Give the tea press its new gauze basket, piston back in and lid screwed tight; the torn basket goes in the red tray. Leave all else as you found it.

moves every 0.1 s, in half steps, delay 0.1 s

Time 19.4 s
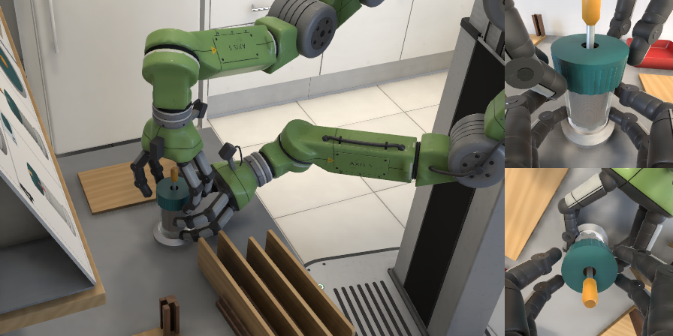C538 R479690469500600500583500444059t518463646i518537647m482538647r482462646e531639526 L481704470417529453451500587043t519529646i518470646m482470646r482529646e606669481

R502498502500608500500t500511498i500484497m500484497r500516497
R502498502500568500500t500504500i500496500m500497500r500503500
R500498502500524500500t500499501i500501501m500495501r500505501
Rt500506499i500491498m500492499r500509499
Rt500518495i500474492m500475492r500525492
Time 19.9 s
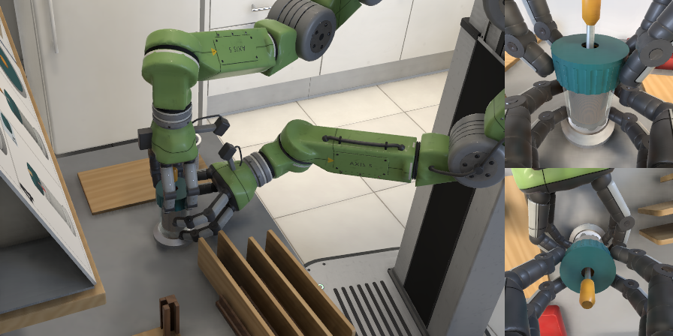C538 R479690469500600500533500406050t518466647i518532646m482530646r482469646e531640525 L481704470417530453451500587043t519529646i518470646m482470646r482529646e606669481

Rt500529490i500460483m500463484r500538484 Li501538483m501539484r501463486
R502498502498492500500t500529490i500460483m500462483r500539483 Li501538483m501539484r501463486
R502498502498450500500t500528490m500464484r500538484 Lt499474490i501538483m501539484r501463486
R502498502500406500500 Li501538483m501539484r501463485
R502496502500388500500 Li501538483m501539484r501463486
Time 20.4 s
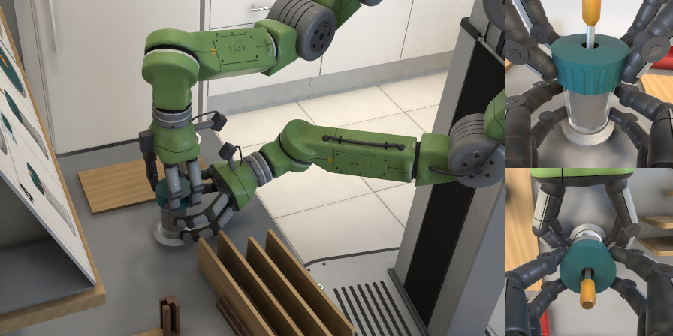C538 R479690469500600500557500418044t519470646i518529646m482527645r482472645e531640526 L481704470417530453451500587043t518529646i518470646m482470646r482529646e606669481

R502496504500384500500m500464484 Li501538483m501539484r501463486
R500496504500382500500 Lt500474490i501538483m501539484r501463486
R500498502500382500500 Li501538483m501539484r501463486
R500498502498384500500
R500496504498384502500
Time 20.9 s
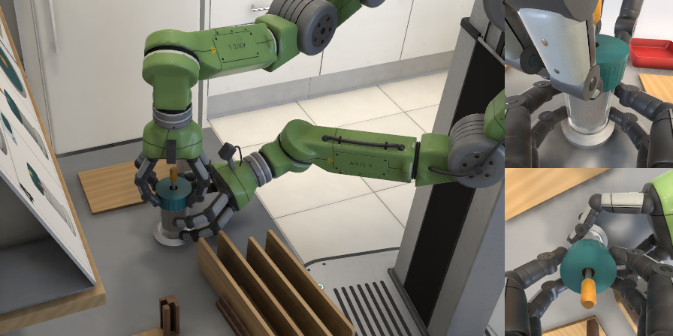C538 R480690469500600500597500525043t519470645i518529646m482527646r482472645e531637526 L480704470417530453451500587043t518529646i518470646m482470646r482529646e606669481

R498496504500382502500
R498496502500382500500e498478498
R498496502500384500500
R498496502498384502500
R498496502498384502500
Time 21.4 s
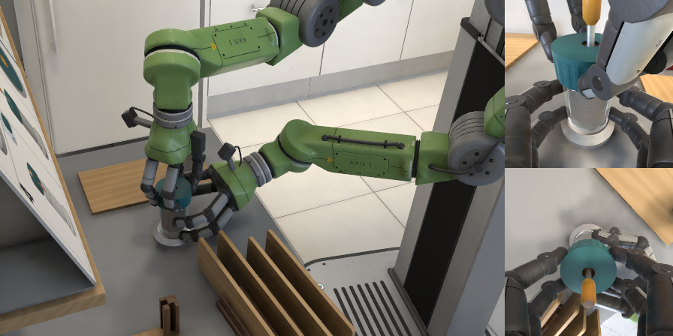C538 R480690469500600500531500595043t519470645i518529646m482527646r482472645e532634526 L480704470417530453451500587043t518529646i518470646m482470646r482529646e605668481

R498496500500382500500
R498496500500382500500
R498494500498382500500
R498492500498384500500
R500492498500392500500e498472498 Le500504500
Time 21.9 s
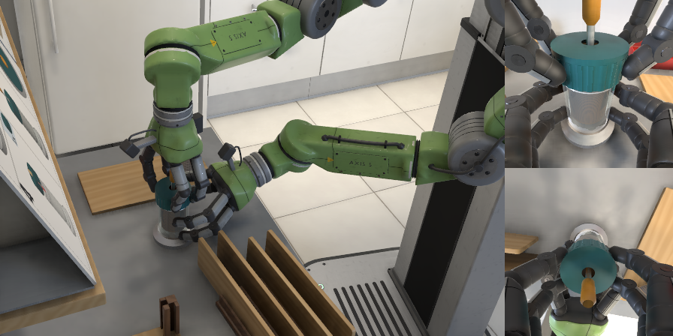C538 R480690470500600500421500561043t519470645i518529646m482527646r482472645e532629527 L480704470417530453451500587043t518529646i518470646m482470646r482529646e605668481

R500492498500432500500e498478496
R500494498498476500500e498490498 Le500504500
hold
hold
R502478504
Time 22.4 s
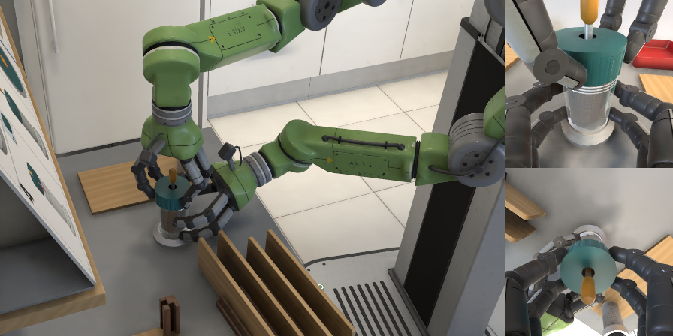C538 R479689469500600500406500534043t519470645i518529646m482527646r482472645e532626526 L480704470417530453451500587043t518529646i518470646m482470646r482529646e606669481

R502456506500498500500
R502442506498498502500
R502434506495500506500i501461483m501464485r501537484 Lt500480493i501530489m501530490r501471491
R499426510485504513500i501461483m501464485r501537484 Lt500493498i500511498m500511498r500490498
R492424523478510520500i501461483m501464485r501537484 Lt500501500i500499500m500499500r500500501
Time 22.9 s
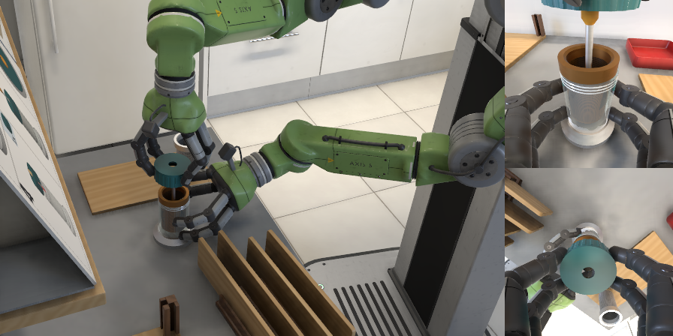C538 R479675470496600496406498533043t519470645i518529646m482527646r482472645e533623528 L480704470417530453451500587043t518529646i518470646m482470646r482530646e606669481

R476458550478522520500i501460483m501464485r501537484 Lt500501500i500499500m500499500r500501500
R458498572481532518500i501460483m501464485r501537484 Lt500501500i500499500m500499500r500501500
R448524581487534513500i501461483m501464485r501537484 Lt500501500i500499500m500498500r500502500
R448534581489534509500i501461483m501464485r501537484 Lt500505500i500495500m500495500r500506500
R454548570494532502500i501461483m502464485r501537484 Lt500508500i500492500m500493500r500507500
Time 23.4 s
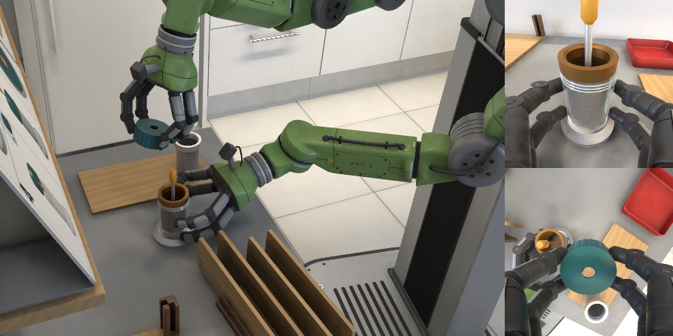C538 R469671486477596482418491556043t519470645i518529646m482527646r482472645e539633543 L481704470417529453451500587049t518532646i518467647m482466646r482532646e606669481

R461562561500526494500i502460483m502464485r502537484 L502496500502500500500t500506501i500493500m500495500
R468576547507520485500i502460483m502464485r502537484 L500480500505502492500i500497500
R475588532512514479500t499526491i502461483m502464485r502537484 L498460498507502483500
R482592524516510475500i502461483m502464485r502537484 L500442498512504477500
R486590519516510475500i502461483m502464485r502537483 L502432500516506471500
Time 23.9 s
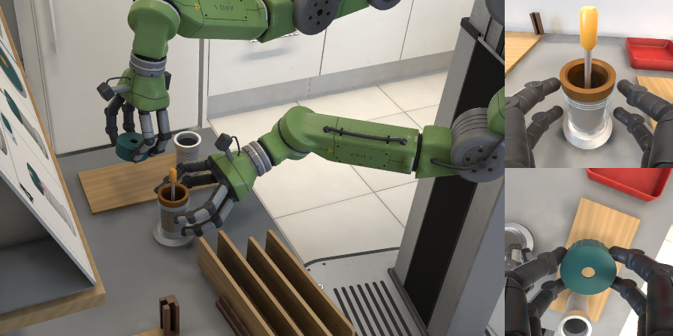C538 R459692499486599491430497572043t519470645i518529646m482527646r482472645e534639548 L480699470419538456452500588063t518539647i518461647m482461646r482539646e606666481

R491572515512508481500i502460483m502464485r502537484 L502424500515506469500
R495554508507504487500i502460483m502464485r502537484 L502424500515506467500t500497500i500503500m500503500r500497500
R498538504503502494500i502461483m502464485r502537483 L502424502515506467500t500491500i500508500m500508500r500492500
R502526502i502461483m502464485r502537483 L502428502515506469500t500488500i500512500m500512500r500488500
R504512502i502461483m502464485r502537483 L502442500512504475500t500488500i500512500m500512500r500488500
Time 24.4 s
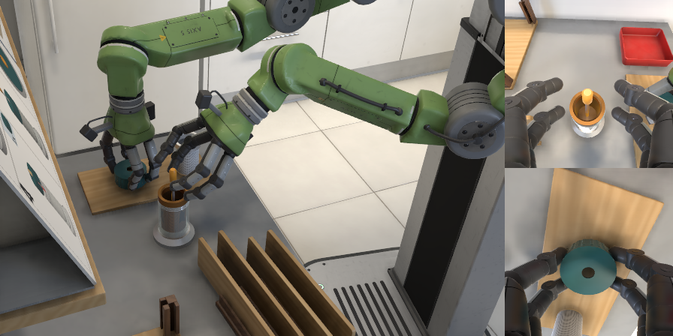C538 R457709502500600500434500575043t519470645i518529646m482527646r482472645e522636543 L481678470434568470459500591049t518531647i518467647m482467646r482532646e598653482

R502502502i502460482m502464485r502537483 L500458500508502481500t500494500i500512500m500512500r500489500e458482501
Ri502461483m502464485r502537483 L500478500t500494500i500505500m500505500r500495500e472496500
Ri502460483m502464485r502537483 L500492500502500496500i500505500m500505500r500495500
Ri502460482m502464485r502537483 Lt500495499i500505499m500505499r500495499
Ri502460482m502464485r502537483 Lt500489496i500516495m500516495r500484495
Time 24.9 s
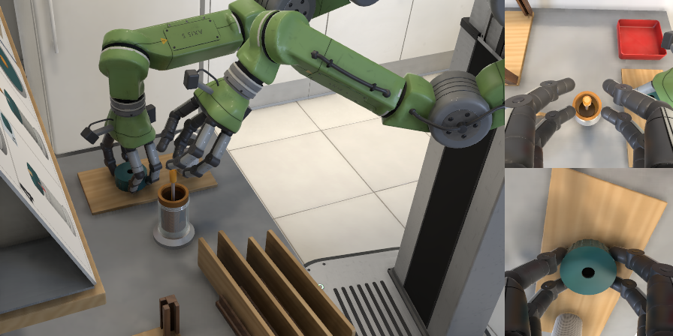C538 R457709502499600500434500575043t519470645i518529646m482527646r482472645e523637543 L481672470439575473460500592029t518522647i518477647m482477646r482522646e592650482

Ri502460482m502464485r502537483 Lt500499500i500501500m500501500r500499500
Ri502461483m502464485r502537483 Lt500502501r500503501
Rt499514497i501479494m501481495r501520494 L498506498t500504502i500495503m500495503r500506503
Rt500499500i500499500m500499500r500501500 L491514493r500502501
Ri500501500m500501500r500499500 L485520491
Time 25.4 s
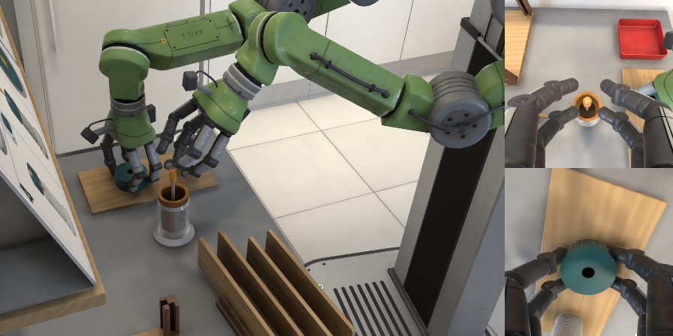C538 R457709502499600500434500575044t519469646i518530646m482527646r482472646e523637543 L480674470440575473460500592024t518520647i518480647m482481646r482520646e592650482

Rt500499500i500501500m500501500r500499500 L485520491
Rt500499500i500501500m500501500r500499500 L490512495
Rt500498500i500502500m500502500r500498500 L498506498
Rt500494500i500506500m500508500r500494500
Rt499494500i500507500m500509500r500492500
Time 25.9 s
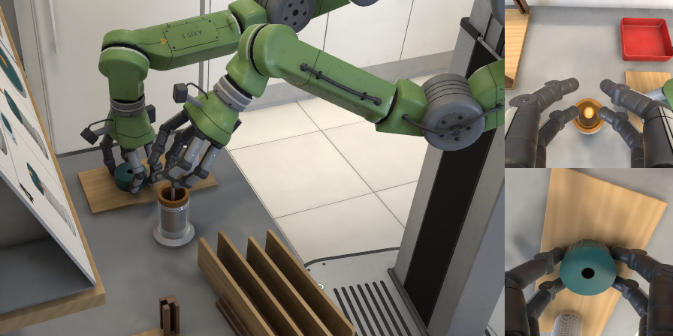C538 R457709502500600500434500575051t519466646i518533646m482530646r482468646e523637543 L477677468440575473460500591023t518520647i518481647m482481647r482519646e589651482

Rt499497501i500505501m500506501r500494501 Lt500495500i500506500m500506500r500495500
Ri500502501r500498501
Lt500495500i500506499m500506500
Ri500499500 Lt500495500i500507499m500506499r500495500
Lt500495500i500506500m500506500r500495500
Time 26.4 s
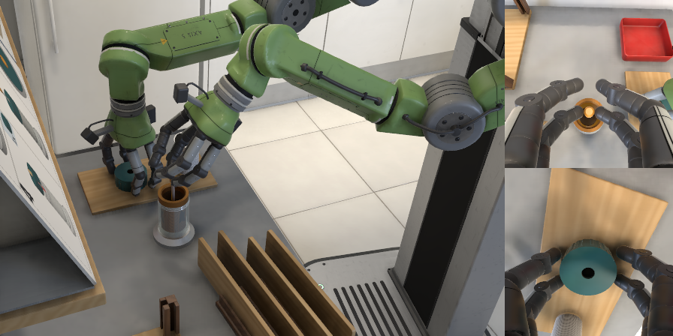C538 R457709502500600500434500575060t518462647i518538647m482538647r482462647e523637543 L477677468440575473460500592012t518514647i518487647m482487647r482515646e590651482

Lt500495500i500505500m500506500r500495500
Lt500495500i500505500m500500499r500500499
Lt500495500i500505500m500500499r500500499
Lt500497500i500502500m500503499r500497499
Rm500500499 Lt500497498i500505497m500510497r500491497
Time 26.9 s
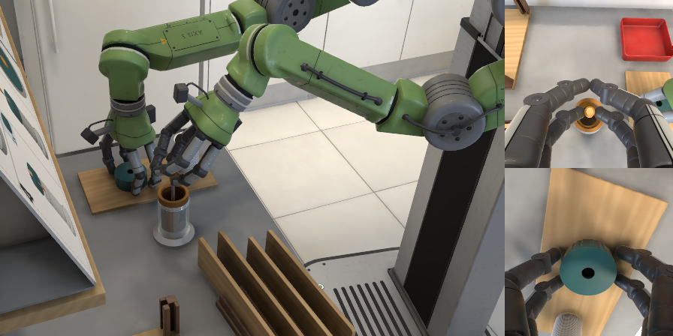C538 R457709502500600500434500575060t518462647i518538647m482538647r482463647e523637543 L477677468440575473460500592000t518507647i518493647m482488647r482514647e590651482

Lr500491498
Lt500498498m500508497r500493498
Li500504498
hold
Rm500500501
R504498500
hold
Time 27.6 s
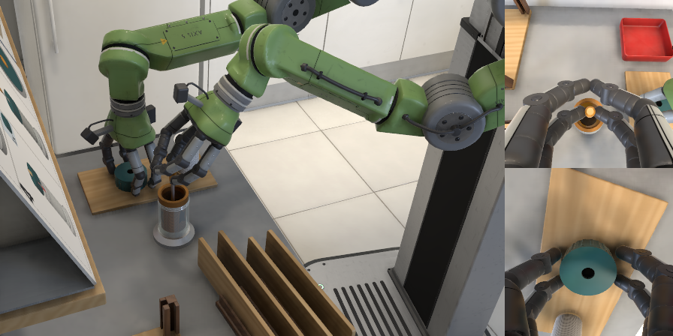C538 R457709502500600500434500575060t518462647i518538647m482537646r482463647e523637543 L477677468440575473460500592000t518507646i518494646m482490647r482514647e590651482

hold
hold
L502476502
R500494502 L502452502
R502474500 L502436502e480490502
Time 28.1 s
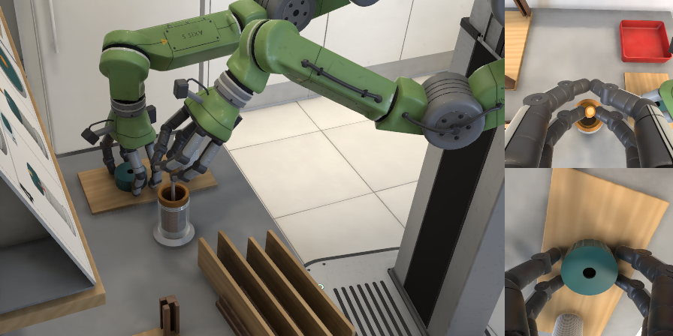C538 R457709502500600500434500575060t518462647i518538647m482538647r482463647e523637543 L477674468439575473460500591000t518507646i518494646m482490647r482514647e589651482

R504448498498500502500 L502430500e472494500
R509426489495500508500 L500426496500498500500e466490501
R518414480489502517500 L497428484500496500500
R528412470482504526500 L488454453500492500500e457494492
R535418461479506532500e568530520 L477484422500488500500e454504484
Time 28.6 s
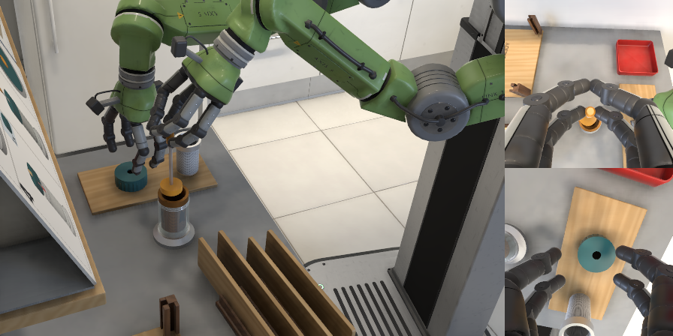C538 R459692498490599493435498576060t518462647i518538647m482537647r482463647e529636545 L476656465440575472458500591000t518507646i518494646m482490647r482514647e583647482

R540430453475508534500 L472496408500486500500
R542444446473506536500 L472498406498486500500
R545470442473506536500 L472502404498486500500
R549488438471506535500 L472498406500486502500
R551502434471506535500 L472498408500486502500
